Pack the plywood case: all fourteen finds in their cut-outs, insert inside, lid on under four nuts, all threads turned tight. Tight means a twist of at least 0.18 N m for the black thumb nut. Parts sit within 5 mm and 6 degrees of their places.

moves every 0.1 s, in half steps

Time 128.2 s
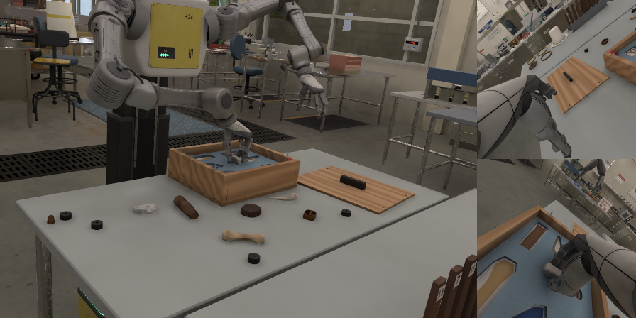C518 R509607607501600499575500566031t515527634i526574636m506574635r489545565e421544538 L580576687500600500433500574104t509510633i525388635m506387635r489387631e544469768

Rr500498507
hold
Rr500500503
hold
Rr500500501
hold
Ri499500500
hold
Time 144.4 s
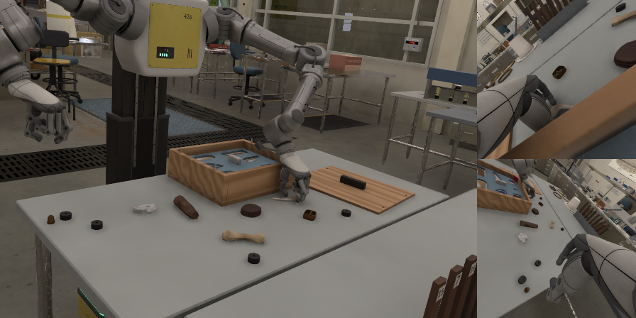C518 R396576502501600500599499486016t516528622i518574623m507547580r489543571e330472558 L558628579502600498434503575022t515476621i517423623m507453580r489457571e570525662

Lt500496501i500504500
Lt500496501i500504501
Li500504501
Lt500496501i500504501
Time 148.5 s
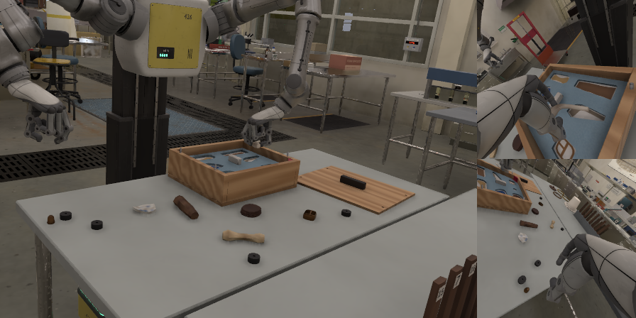C518 R396576501501600500599499486016t516528622i518574623m507547580r489543571e330472558 L527596614497600498598503522013t516469622i518429623m507451568r489454560e553465637

L477542528501546501500t500492498
L484544521503532500500t500492498i502510497
L489534515501520499500t500492498
L495518509499510499500t500492498
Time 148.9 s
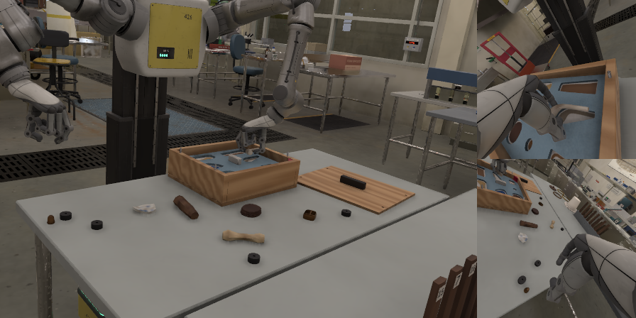C518 R396576501501600500599499486016t516528622i518574623m507547580r489543571e330472558 L522605619497600500600503491013t516469622i518430624m507451568r489454560e549472630

L497506506t500491497
L499500504500502500500t500491497
Lt500492498
Lt500492498i501510496
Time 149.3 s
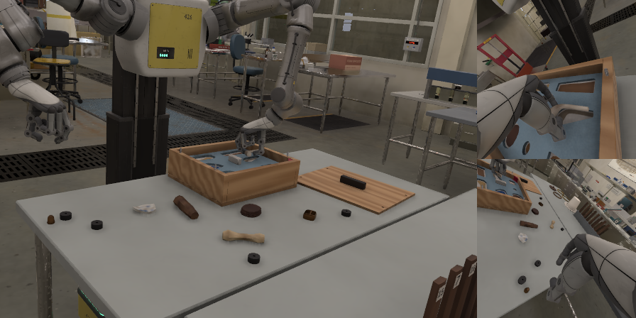C518 R396576502501600500599499486016t516528622i518574623m507547580r489543571e330472558 L522606619497600500599503489012t517469621i518429624m507451568r489454560e548473629

L500502503t500492498
L500510503499498501500t500492498
L497516503t500492498
L499518504t500492498
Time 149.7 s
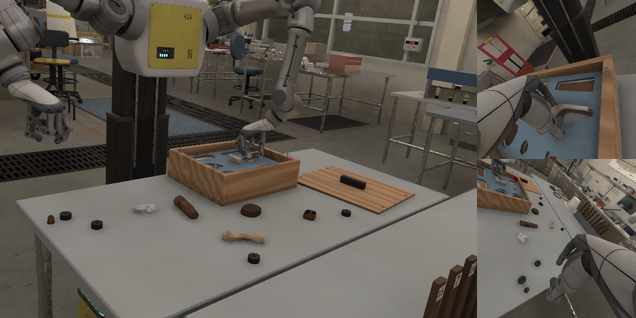C518 R396576501501600500599499486016t516528622i518574623m507547580r489543571e330472558 L521608619496600500599504490012t517469622i518430624m507451568r489454560e549475630

L500512503t500496499i501505498
Lt500500499i500501500
Lt500501500i500499500
hold
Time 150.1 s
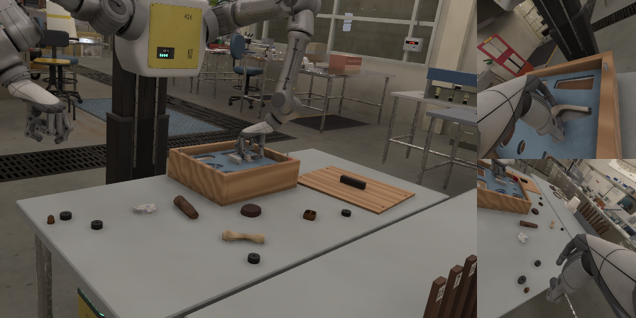C518 R396576501501600500599499486016t516528622i518574623m507547580r489543571e330472558 L521610619496600499599504490015t516471621i518428624m507451568r489454560e549477629

Lt500501500i500499499
Li500499500
Lt499505500i499495500m500500501r500500501
Lt499505501i499495500m500501505r500502505
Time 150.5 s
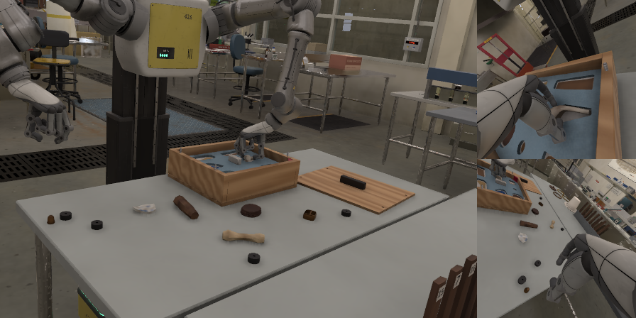C518 R396576501501600500599499486016t516528622i518574623m507547580r489543571e330472558 L521610619496600499599504490017t516472622i517426624m507451568r489454560e549477629

Lm500501506r500501506
Lm500500506r500501506
Lm500500506r500501506
Lm500501506
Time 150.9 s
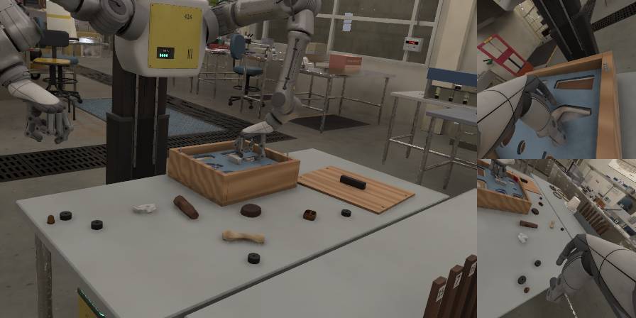C518 R396576501501600500599499486016t516528622i518574623m507547580r489543571e330472558 L521610619496600499599504490023t515476622i517422624m507452574r489455567e549477629

Lr500501503
hold
Lm500500501
L500496503
L500488503
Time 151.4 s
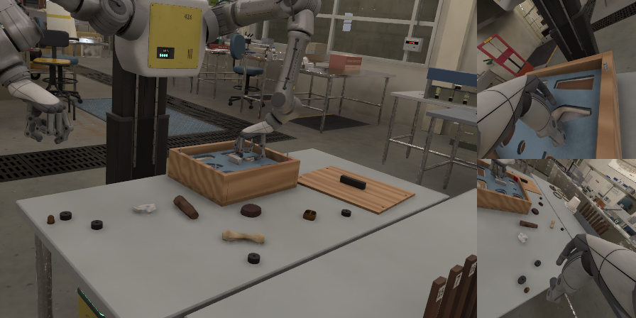C518 R396576501501600500599499486016t516528622i518574623m507547580r489543571e330472558 L521610619496600499599504490022t515476623i517422624m507453580r489457571e549477629

L500474503
L500458503
L500440503
L500424503
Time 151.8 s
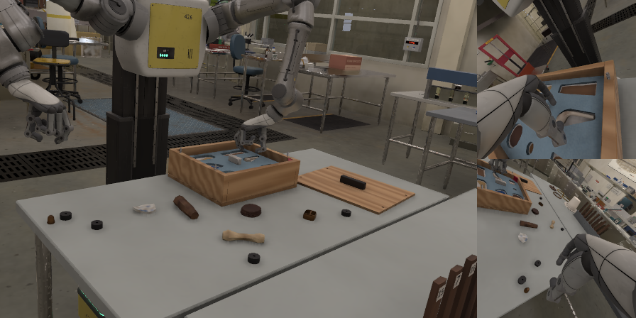C518 R396576501501600500599499486016t516528622i518574623m507547580r489543571e330472558 L521602619496600499599504489022t515476623i517422624m507453580r489457571e548469631

L500414503
L497410503
L499418501
L500432503
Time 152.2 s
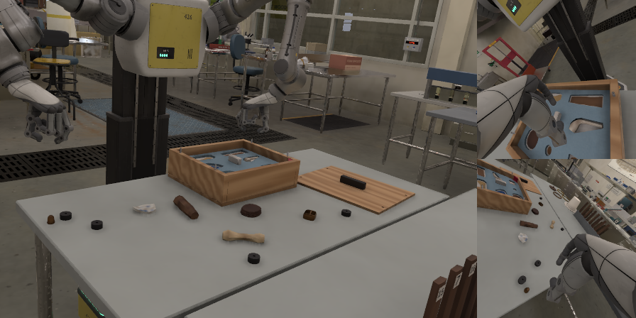C518 R396576501501600500599499486016t516528622i518574623m507547580r489543571e330472558 L521584619496600499599503490022t515476623i517422624m507453580r489457571e545452637

L500452503
L500468503
L501484501
hold
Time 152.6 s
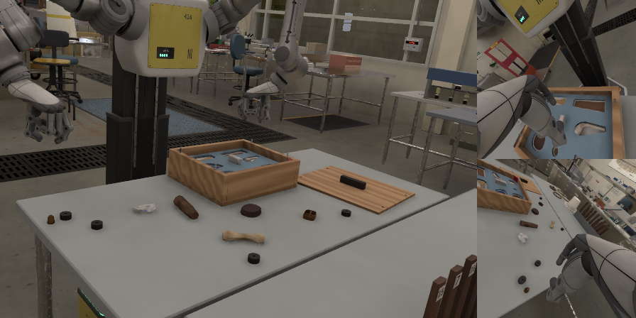C518 R396576501501600500599499486016t516528622i518574623m507547580r489543571e330472558 L521576619496600499599504490022t515476623i517422624m507453580r489457571e542446640

L500498503
hold
hold
hold
L496502502499498501500
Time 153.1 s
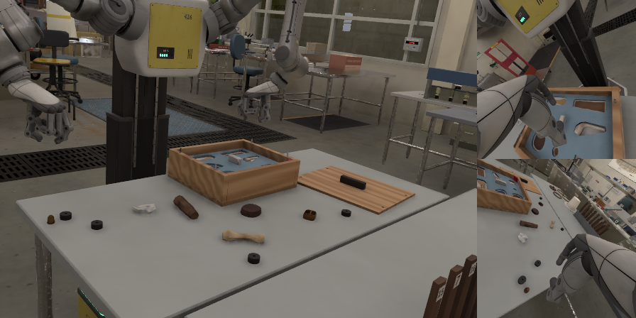C518 R396576501501600500599499486016t516528622i518574623m507547580r489543571e330472558 L521576619496600499599504490022t515476623i517422624m507453580r489457571e542446640

L490504499499496504500
L483506498502492507500
L476510494503486508500e520524502
L467512492503482511500
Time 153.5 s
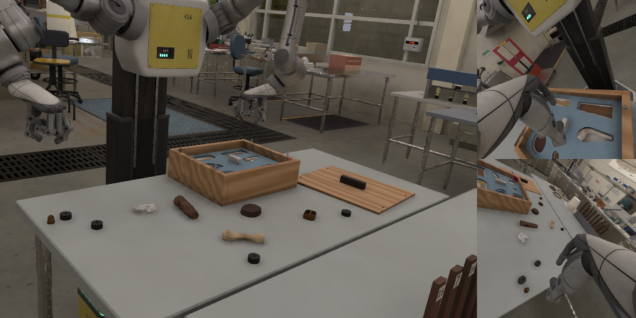C518 R396576501501600500599499486016t516528622i518574623m507547580r489543571e330472558 L517578618491600500600509497022t515476623i517422624m507453580r489457571e545449640

L460512488504480517500
L454512485505476518500
L448512483508470521500e537550507
L445510480510466525500e545556513
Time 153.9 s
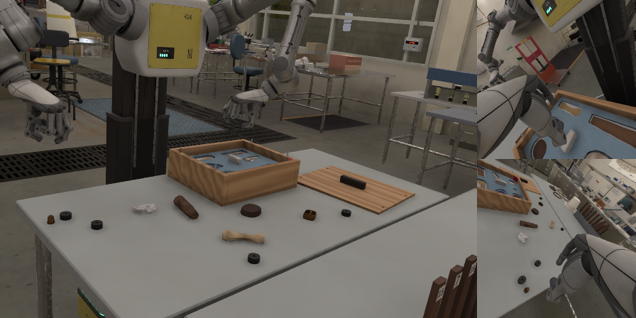C518 R396576501501600500599499486016t516528622i518574623m507547580r489543571e330472558 L507580614480598503597520514022t515476623i517422624m507453580r489457571e551456641

L445508475511464529500e546564515
L443504470513460530500e545572516
L442498466516456533500e545576522
L446492462519452539500e548580530
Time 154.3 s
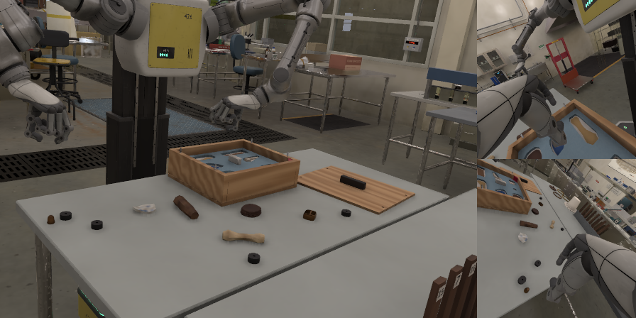C518 R396576501501600500599499486016t516528622i518574623m507547580r489543571e330472558 L493581607455589504580538547023t515476623i517422624m507453580r489457571e560470644

L452488457522450541500e547588534
L461482451525448544500e546592542
L473478446528444550500e544598547
L489474444531442552500e541600556
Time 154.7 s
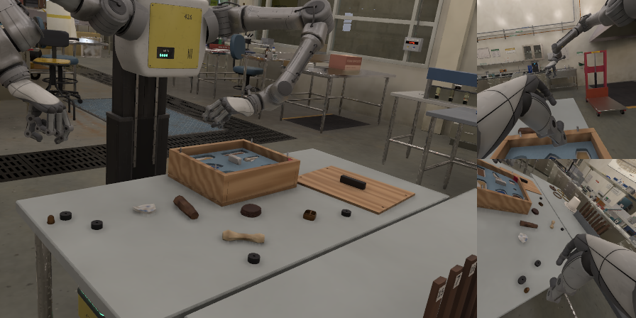C518 R396576501501600500599499486016t516528622i518574623m507547580r489543571e330472558 L484576595428570498542545579023t515476623i517422624m507453580r489457571e569487652

L506472443534442558500e539602565
L525472442536440562500e534604573
L548474444536438565500e527604581
L571480448538438569500e520604588
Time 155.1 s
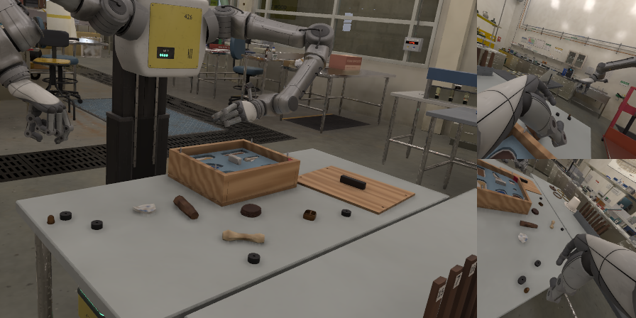C518 R396576501501600500599499486016t516528622i518574623m507547580r489543571e330472558 L488570584411541481494531595023t515476623i517422624m507453580r489457571e576506666

L588486456539438573500e512604594
L597488467537442579500e504602598
L599488479531444582500e494600597
L593488489526448588500e484602593
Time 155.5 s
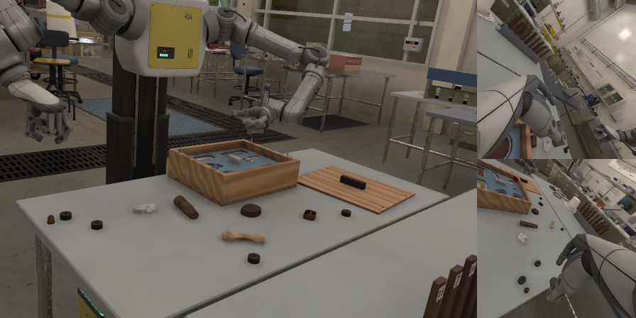C518 R396576501501600500599499486016t516528622i518574623m507547580r489543571e330472558 L510565574416496446447482583023t515476623i517422624m507453580r489457571e577526685

L579480499519454592500e472604585
L567472506511460596500e460608580
L562466515502462599500e449610575
L566464525495462601500e437610573
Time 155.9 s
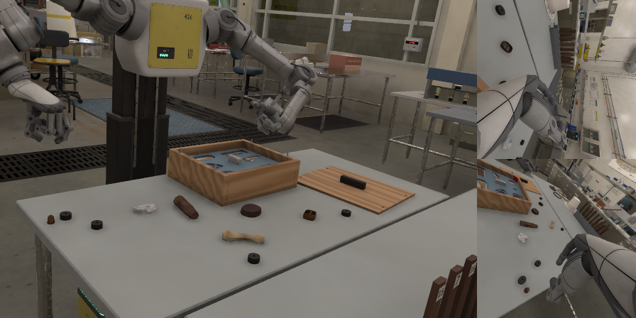C518 R396576501501600500599499486016t516528622i518574623m507547580r489543571e330472558 L526558574453453425454441566023t515476623i517422624m507453580r489457571e570547702

L577470537491462602500e426606573
L595482553488460603500e416600578
L608500571487458601500e407594583
L617518592485456597500e398584589
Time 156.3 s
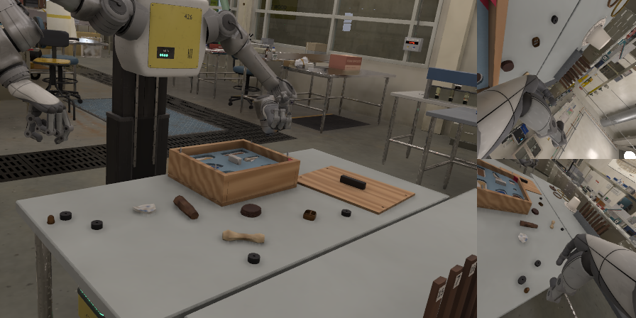C518 R396576501501600500599499486016t516528622i518574623m507547580r489543571e330472558 L545554583509436423483423562023t515476623i517422624m507453580r489457571e554566719

L622534613484454593500e391572591
L626550635481450593500e384558592
R500498503 L639564663478442599500e383544594
L645572677476436602500e406524580
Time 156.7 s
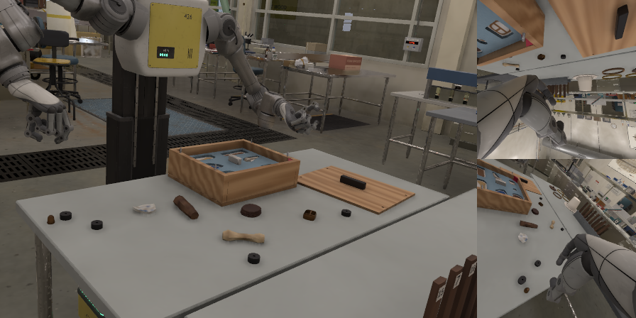C518 R396576502501600500599499486016t516528622i518574623m507547580r489543571e330472558 L579567616578462450514432572023t515476623i517422624m507453580r489457571e532577739

L633570657474438598500e447506552
L611558616478442588500e494492522
L588548579483448582500e530482497
L564538552490456577500e549476485
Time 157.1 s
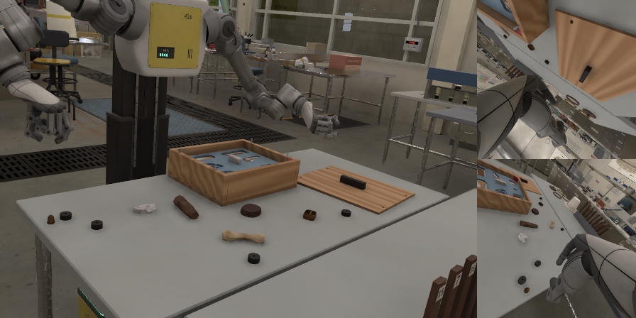C518 R396576502501600500599499486016t516528622i518574623m507547580r489543571e330472558 L600580638598508483519453586023t515476623i517422624m507453580r489457571e529575747

L540530536494462573500e560470478
L520520529497466570500e563466478
L504514525502470566500e561462480
L492508527506476562500e554462484
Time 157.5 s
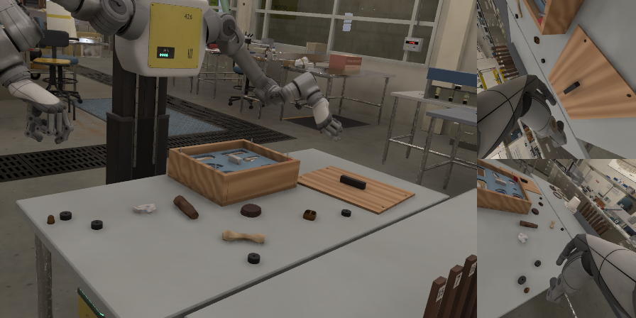C518 R396576502501600500599499486016t516528622i518574623m507547580r489543571e330472558 L605588646580559508518464592023t515476623i517422624m507453580r489457571e541568743

L482502532506478559500e545464492
L474498538506482556500e533468500
L468494547505486551500e520472507
L466492553502488548500e510476519
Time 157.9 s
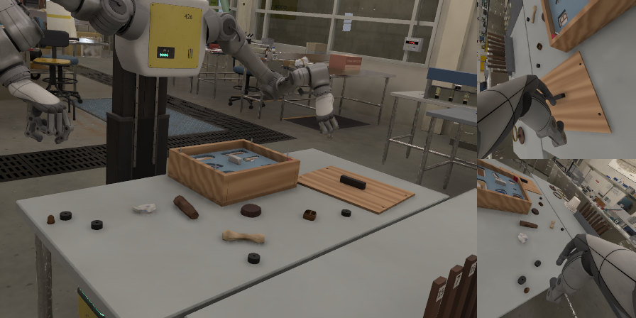C518 R396576501501600500599499486016t516528622i518574623m507547580r489543571e330472558 L599588654555582518519467592023t515476623i517422624m507453580r489457571e547561744

L465490560500490545500e497482530
L468488565495492541500e485486538
L471486568492494536500e474490544
L472484567489494530500
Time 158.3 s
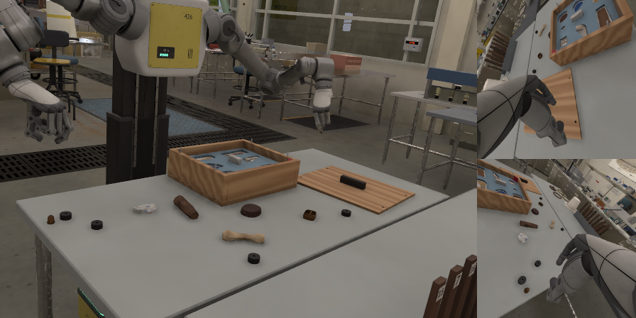C518 R396576502501600500599499486016t516528622i518574623m507547580r489543571e330472558 L590586668525595517523478595023t515476623i517422624m507453580r489457571e544558752

L475482561487494526500
L477480555488496522500
L479478551488496519500
L481476545489498515500
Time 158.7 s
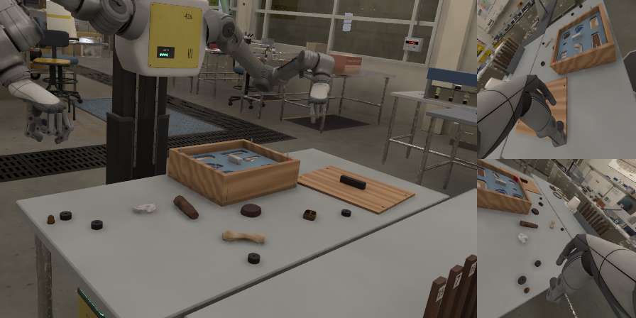C518 R396576502501600500599499486016t516528622i518574623m507547580r489543571e330472558 L584582678510599508522490597023t515476623i517422624m507453580r489457571e537556761

L482478541491498513500
L483480533492498512500
L485482529493498510500
L487482523493500507500e490488520
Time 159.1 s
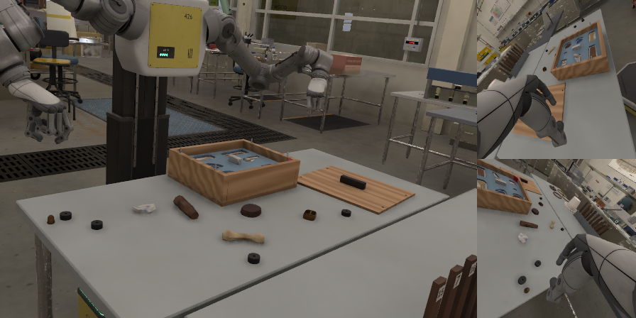C518 R396576502501600500599499486016t516528622i518574623m507547580r489543571e330472558 L581578685502600502522497598023t515476623i517422624m507453580r489457571e532555767

L491486519495500506500
L494490513
L495492509499500501500
hold
